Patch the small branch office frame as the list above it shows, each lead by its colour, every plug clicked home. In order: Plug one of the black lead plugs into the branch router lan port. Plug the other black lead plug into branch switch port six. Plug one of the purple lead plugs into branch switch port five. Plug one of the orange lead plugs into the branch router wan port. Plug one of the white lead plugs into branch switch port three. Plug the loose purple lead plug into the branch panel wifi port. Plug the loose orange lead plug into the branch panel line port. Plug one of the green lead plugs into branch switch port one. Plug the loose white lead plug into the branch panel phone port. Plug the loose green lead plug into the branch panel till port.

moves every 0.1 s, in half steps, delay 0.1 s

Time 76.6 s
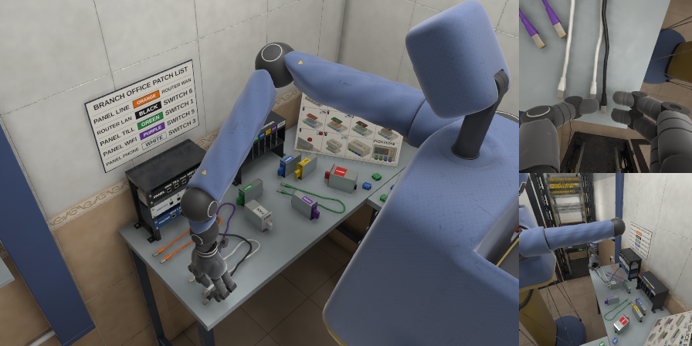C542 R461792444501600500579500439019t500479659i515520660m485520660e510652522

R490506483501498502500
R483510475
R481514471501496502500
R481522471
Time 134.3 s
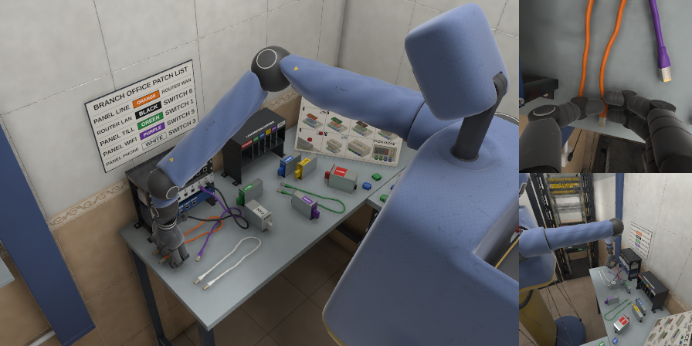C542 R423801480491599508576512436000t500487658i515506660m485512659e507653519

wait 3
R505484493499504498500
R510466490499510498500
R513448490498522497500t500513492i500490494m500489495
R518442492497532495500t500510495i500492496m500492497
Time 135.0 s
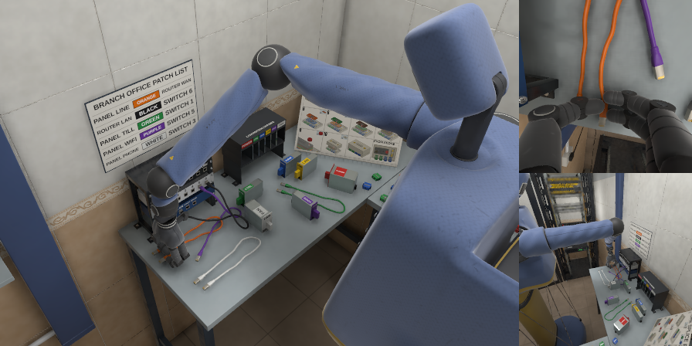C542 R424798479492599507574511433000t500487658i515506660m485512659e508651520

R521448497494542494500t500507496i500494497m500494497
R523456503492550493500t500509495i500493496m500493497e518496524
R521466509492552493500t500511494i500491495m500491496
R520472511493554495500t500512493i500490494m500490495
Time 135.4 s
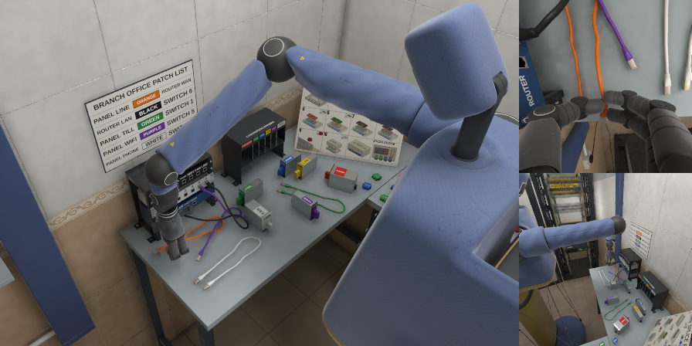C542 R429788479497600505552506415000t500487658i515506660m485512660e511648524

R521482509495554496500t500514492i500489493m500489494
R520482511496554498500t500515491i500488493m500488494
R520486511497552499500
R521490513497554499500
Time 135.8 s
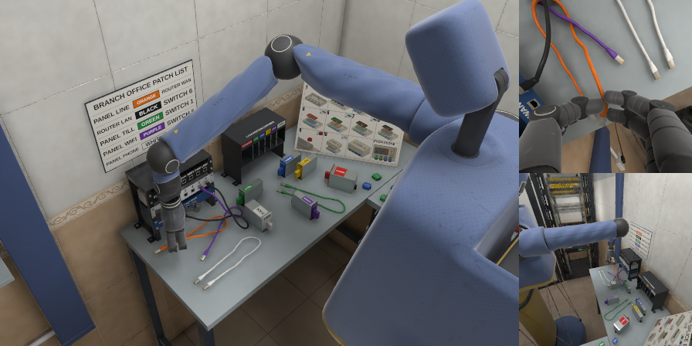C542 R433783481500600501515501401000t500488659i515506660m485513660e517650531

R520492511499554498500m500487493e519516521
R520496514502554499500
R516496516502552499500i500487492
R515498519502552499500
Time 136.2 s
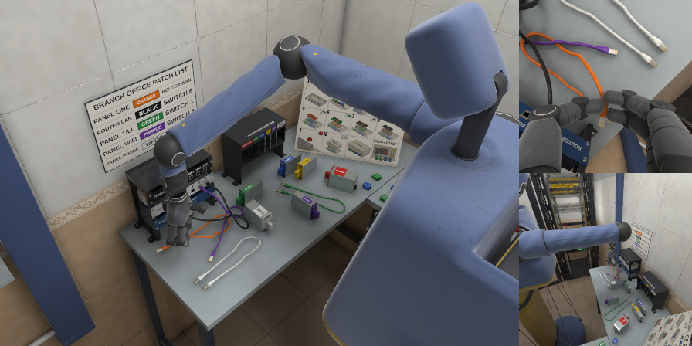C542 R437782485500600500476500403000t500488659i515506660m485513660e522654536

R510500522504548500500
R503504526507544500500
R494508529510536501500
R487510533513528502500e486506487
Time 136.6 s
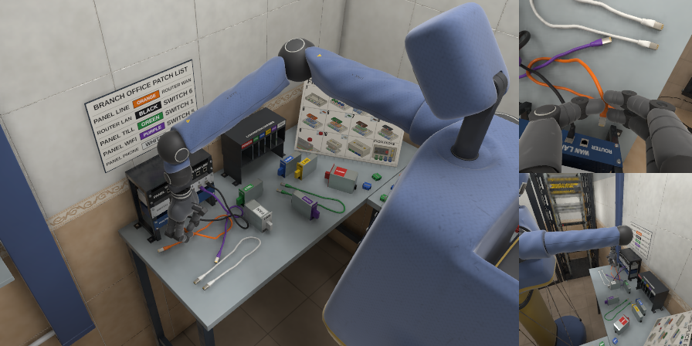C542 R439782490500600503444502417000t500488659i515506660m485512660e525657540

R480510530513518502500t500513491i500489493m500488494e480498481
R482508524512510500500t500510494i500491495m500491496e483504482
R489504513507504500500e492506491
Rt500507496i500494496m500493497
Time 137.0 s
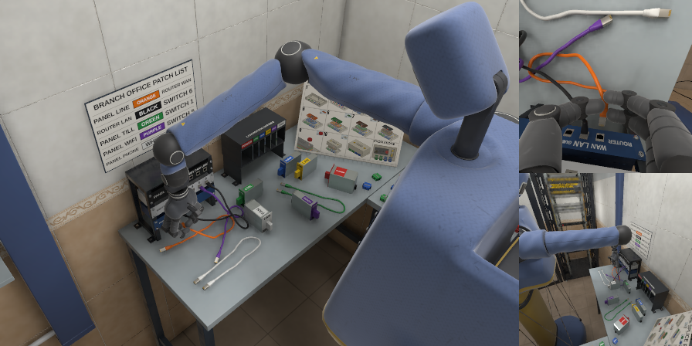C542 R436785497500599511432508427000t500487659i515506660m485513660e522658537

hold
hold
R500498496
hold
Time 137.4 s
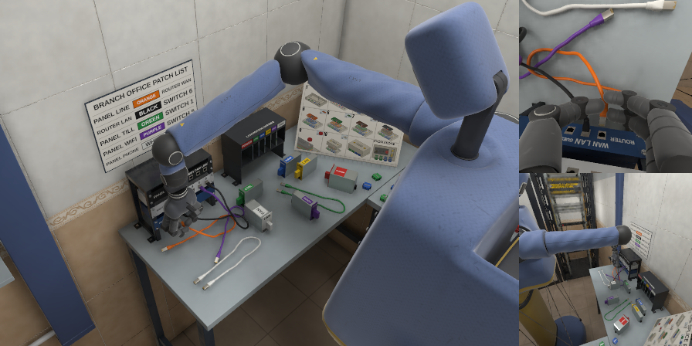C542 R436785498500599512431508428000t500487659i515506661m485513660e522658537

R498496497497502495500e492494491
R496492500491502489500e479484484
R492488502488502484500
R492490502490502487500
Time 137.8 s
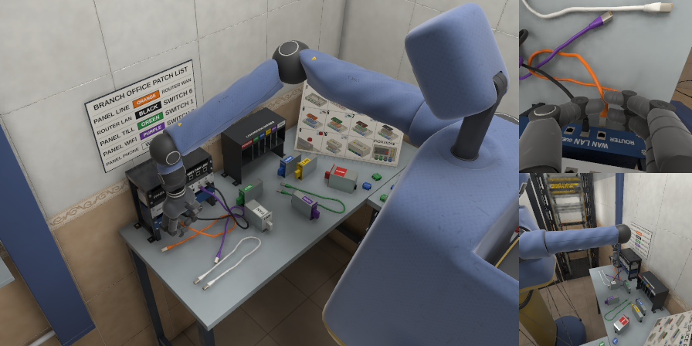C542 R435784498503600509431509428000t500487659i515506661m485513660e521656535

R493496504e480476481
R494498506e483466482
R491494505t500508495i500493496e486474487
R491496505t500507496e492494493
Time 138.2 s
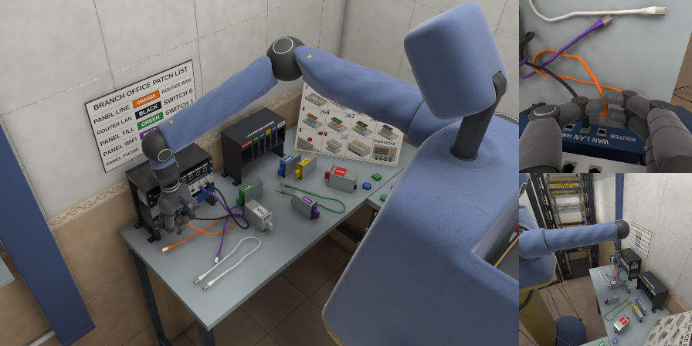C542 R434784500509599505431510428000t500487659i515506661m485513660e517651531

R491496508m500493497e493500495
R494500506e494508497
R497498502e495504496
R497498499
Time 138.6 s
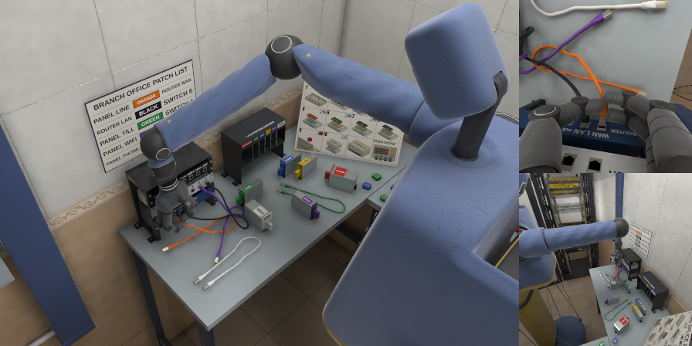C542 R432783501509599504431509428000t500487659i515506661m485513661e516650530

R497498499
Rt500508495
R501498497t500510494i500491495m500491495
hold
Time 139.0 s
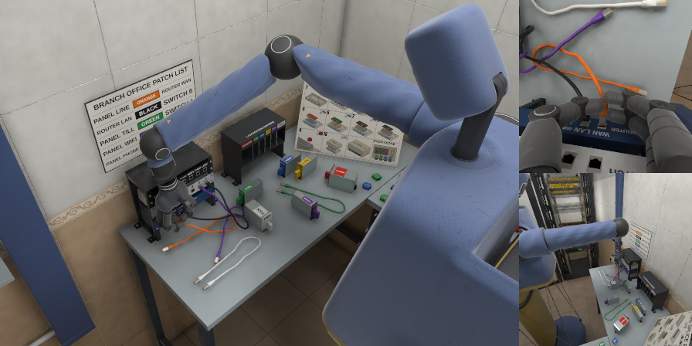C542 R432783501509599505431510428000t500487659i515506661m485513661e516650530

hold
hold
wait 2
R501496497t500508496i500494496m500493497
R501494495
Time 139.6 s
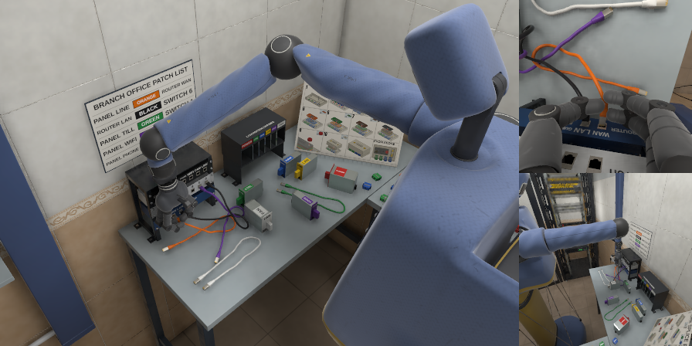C542 R432783501509599505431510428000t500487659i515506661m485513660e516650530

hold
R501496497
hold
R499496498
hold
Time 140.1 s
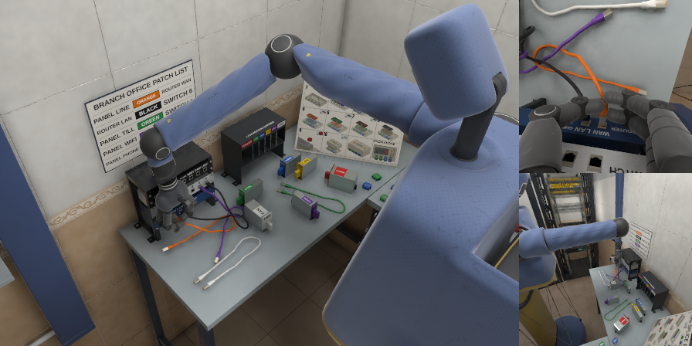C542 R432783501509599505431510428000t500487659i515506661m485513660e516649530

R498496497
hold
R500496496
R500496496
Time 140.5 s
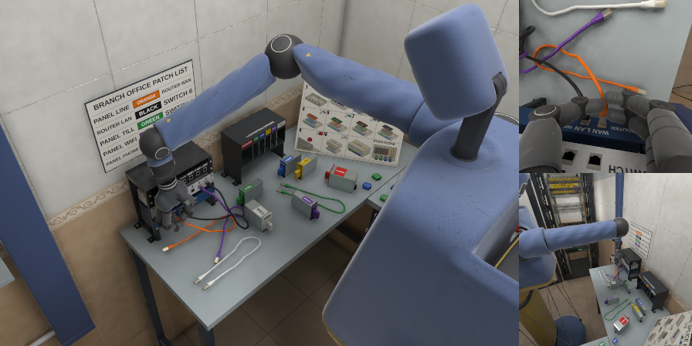C542 R432783501509599504431510428000t500487659i515506661m485513661e516649530

R498496497500498500500
R499498498501496502500
R498498501501494502500t500508495i500493496
R499498503501494502500t500510494i500492495m500491496
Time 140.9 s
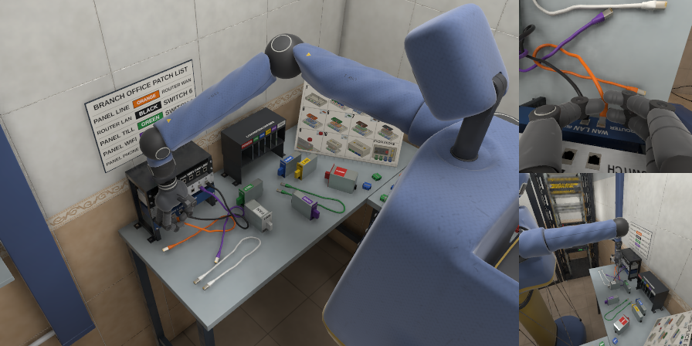C542 R432782501508600505432509427000t500487659i515506661m485513661e516649530

R498498504501494502500t500511493i500491494m500490495
Rt500513492i500489493m500489494
R497498502503498501500t500514491m500488493
Rt500515490i500487492m500487493
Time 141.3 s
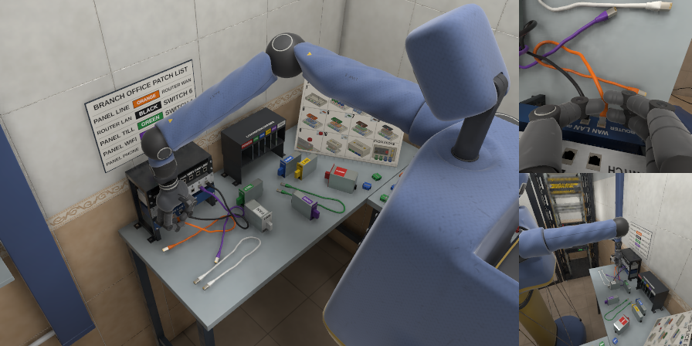C542 R432783502508600506434509425000t500487659i515506661m485512660e516649530

hold
hold
R497496502497502499500
R497496502496504498500
R497498502496504498500
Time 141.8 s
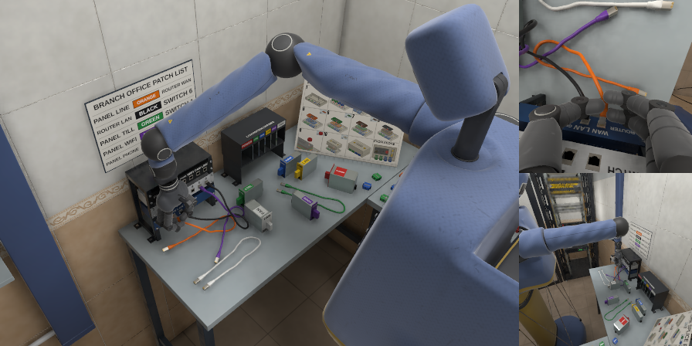C542 R432783502508600506434509425000t500487659i515506661m485512660e516649530

R497498502499504498500
hold
R495498503
hold
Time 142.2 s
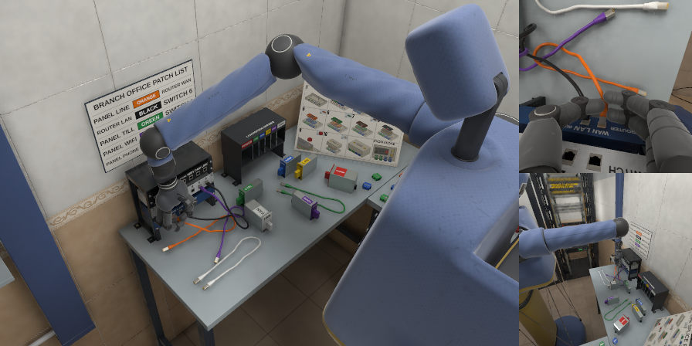C542 R432783501509600504433509427000t500487659i515506661m485512660e516649530

R495496503
hold
hold
R495496503
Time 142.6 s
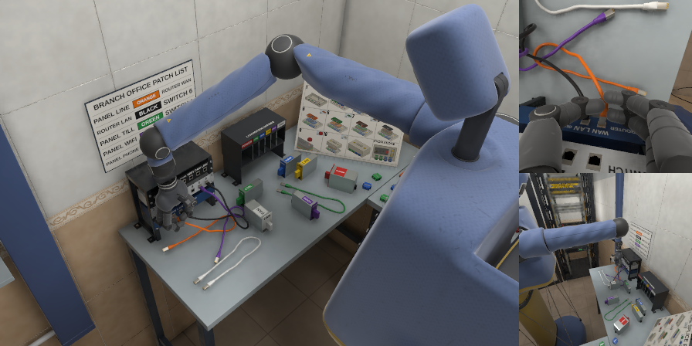C542 R432783501509599504433509427000t500487659i515506661m485512660e516650530

hold
R495496503501498502500
R494496506501496502500
R495498507503496501500
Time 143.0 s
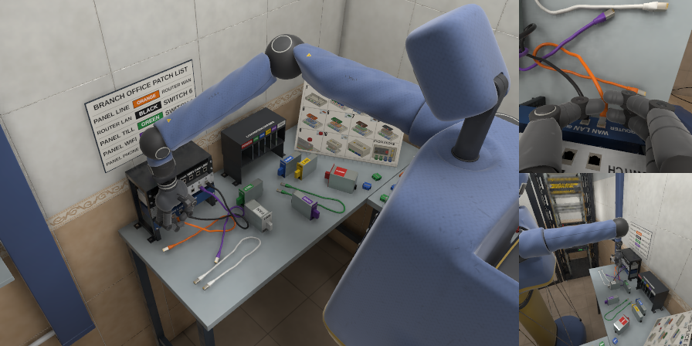C542 R432783501509600504433509426000t500487659i515506661m485512660e516649530

R492498507504496502500
hold
R492496507
hold
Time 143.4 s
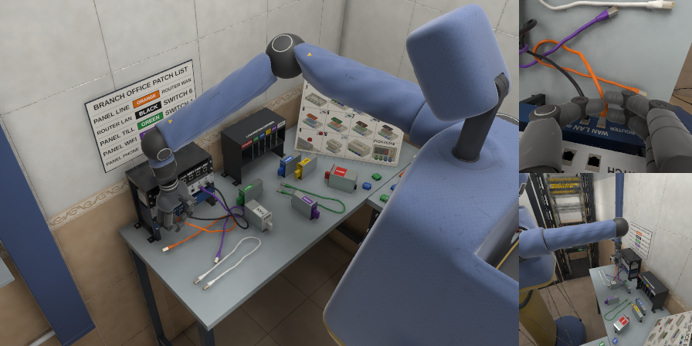C542 R432783502507600506435510425000t500487659i515506661m485512660e516649530

hold
R495496503
R497496499
R499496498499502498500
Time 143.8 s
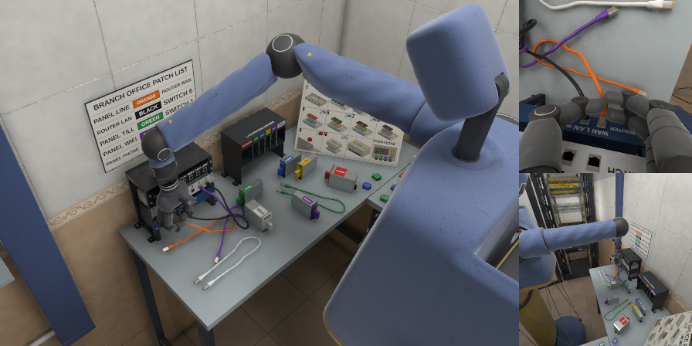C542 R432783502507600506435510425000t500487659i515506661m485512660e516649530

R501496497
R501496497496504498500
R502498499496506498500
R502498499t500514491i500488493m500488494
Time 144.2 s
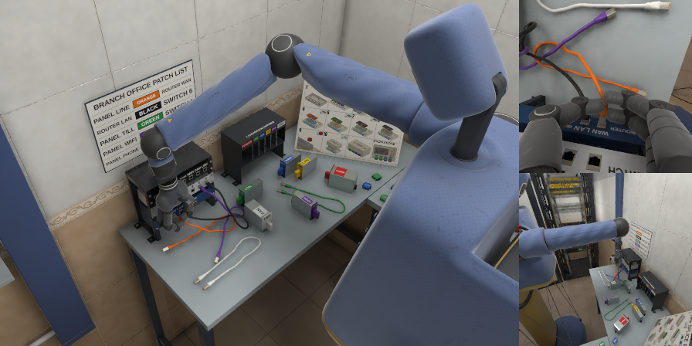C542 R432783501509600504433509426000t500487659i515506661m485512660e516649530

Ri500488492m500488493
Rt500512493i500490494m500490495
R499498498t500508496i500493496m500493497
hold
